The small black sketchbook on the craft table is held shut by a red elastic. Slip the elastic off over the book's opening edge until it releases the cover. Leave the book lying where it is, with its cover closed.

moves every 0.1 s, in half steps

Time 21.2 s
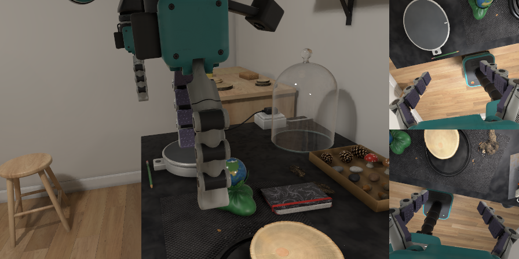C519 R499532317500600500517500401116e415412300 L466536429500600500517500401116e394410397

R499498499 L499496499
R499502499 L499502499
R499516499e504522501 L499516499e506522503
R499534499e504540501 L499536499e506540503
R499552499e507554501 L499550499e506554503
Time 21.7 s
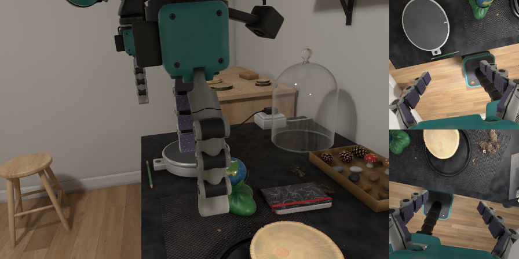C519 R499535317500600500517500401116e415414300 L466538429500600500517500401116e394412397

R499556499e507558501 L499556499e507558504
R497552500e504556501 L499550499e504556501
R497536500e499550499 L497536500e499548499
hold
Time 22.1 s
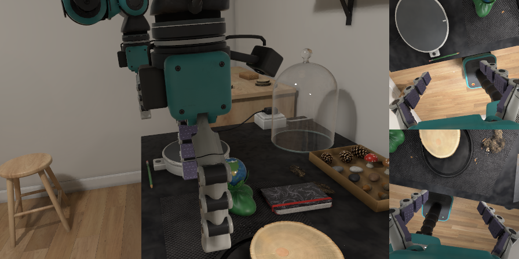C519 R499543318500600500517500401116e416423300 L467547429500600500517500401116e394421397

L496506499
hold
hold
R499500499
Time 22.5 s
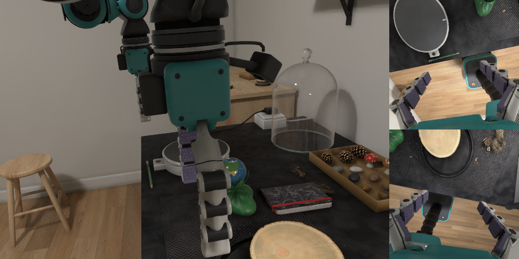C519 R499544318500600500517500401116e415424300 L466548429500600500517500401116e394422397

hold
hold
L512496492504494493481
L532498486505488486461
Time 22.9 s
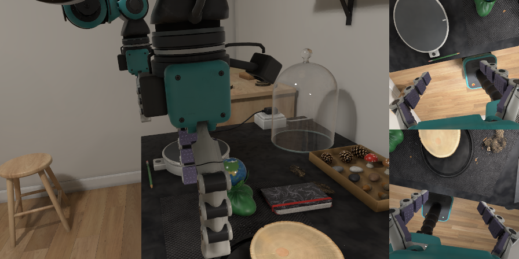C519 R499544318500600500517500401116e415425300 L467548428501600500517500402116e394422397

L559498473509484481500
L583500462509482478460
L605500452509482478464
L616502446509482478465
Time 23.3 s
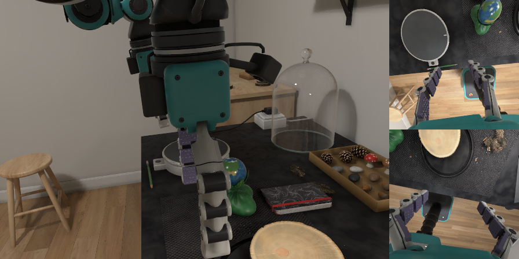C519 R499544318500600500517500401116e415425300 L478549423511599505527502404060e397423394

L622502443510482477500
L626504441509482475476
L626504441509480475500
L626506441509480475473
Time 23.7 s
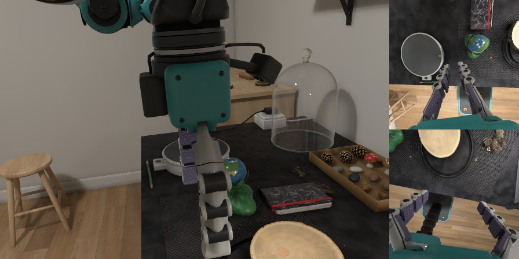C519 R499544317500600500517500401116e415424300 L498550414522597512537503407019e405428390

L626510444509482475500
L626514444509482475500
L624520442509482475500
L623524444510482477500
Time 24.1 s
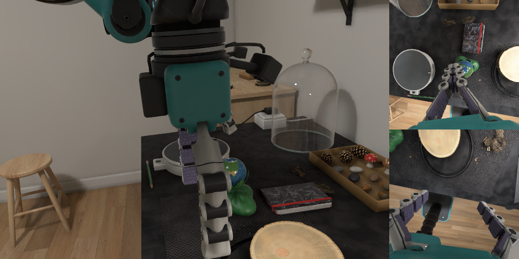C519 R499544317500600500517500401116e415424300 L519553405532593520547503412000e414436384

L620534444510482477500
L618544447509482478500
L611558449505486483500
L601572454
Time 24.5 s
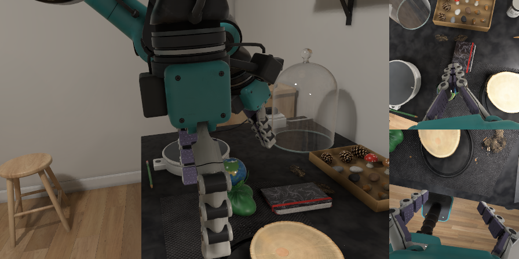C519 R499544317500600500517500401116e415424300 L538559397540588527556501417000e425449379

L584586460
L565596470
L543594479
L523584489
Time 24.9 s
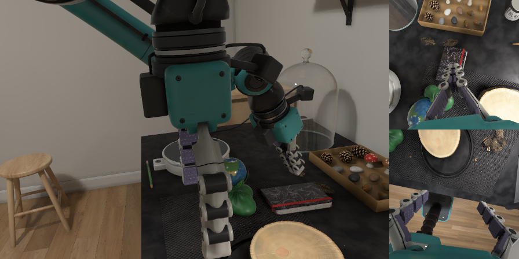C519 R499545317500600500517500401116e415424300 L551574391541587528557500418000e434468375

L510564495
L504546498
hold
hold
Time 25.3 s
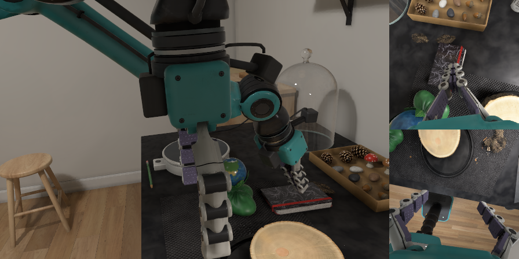C519 R499544317500600500517500401116e415424300 L552583390541587528557500418000e437476375

L497502500
L497498500
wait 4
L497494500
L497492500
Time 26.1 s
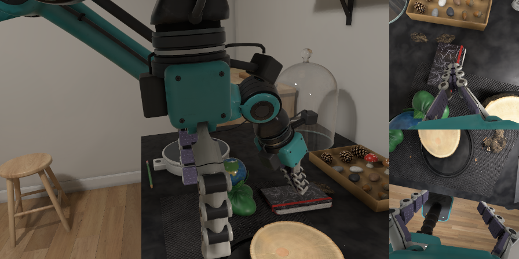C519 R499545317500600500517500401116e415424300 L552584390541587528557500418000e437476375

hold
hold
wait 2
L499498501
L499502501
